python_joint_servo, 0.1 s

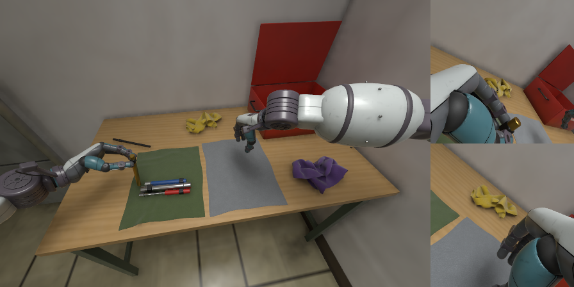R joints 106 66 -92 128 47 -65 65, 637 -225 957, 1 0 -100, 99 12 1, 44, tips 21 26 153, 30 91 154, 6 90 154. L joints 51 72 -45 115 138 -21 3, 619 194 979, -10 -94 -33, -99 11 0, 9, tips 22 -41 153, 29 -72 155, 6 -71 154. Torso joints 459. Base. Head -12 45. Camera 206 -17 1420, 69 -15 -71, -21 -98 0
right.servo_j([1.852, 1.155, -1.598, 2.242, 0.821, -1.141, 1.134])
right.gripper.move(0.044)
right.move_thumb(0.021, 0.026, 0.153)
right.move_index(0.030, 0.091, 0.154)
right.move_middle(0.006, 0.090, 0.154)
left.servo_j([0.889, 1.256, -0.794, 2.006, 2.414, -0.361, 0.048])
left.gripper.move(0.009)
left.move_thumb(0.022, -0.041, 0.153)
left.move_index(0.029, -0.072, 0.155)
left.move_middle(0.006, -0.071, 0.154)
torso.move(0.459)
base.move(0.000, 0.000, 0.000)
head.move(-0.211, 0.786)

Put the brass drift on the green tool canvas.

right.move_index(0.030, 0.090, 0.154)
left.servo_j([0.940, 1.252, -0.866, 2.005, 2.325, -0.338, 0.103])
left.gripper.move(0.000)
left.move_thumb(0.026, -0.067, 0.143)
left.move_index(0.029, -0.053, 0.147)
left.move_middle(0.007, -0.065, 0.151)
